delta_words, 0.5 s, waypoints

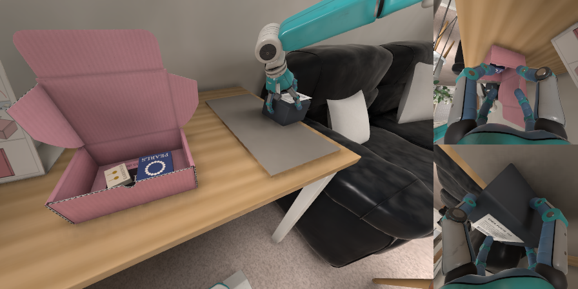R 249 212 518, 51 82 26, -45 0 89, 117, tips 0 -67 123, 58 0 124, 0 64 124, -44 0 126. L -371 130 80, 43 76 49, -89 45 8, 50, tips 0 32 123, 31 0 123, 0 -32 123, -32 0 123. Base. Head -26 39. Camera 1036, 0 63 77, 100 0 0

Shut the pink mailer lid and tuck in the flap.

R left 4 near 12 tipaway 0 close 12t500502501i501499500m499500500r486500498 L down 1 cw 1 close 1t500500500i501500500m500500500r500500500 B500500500 E501500
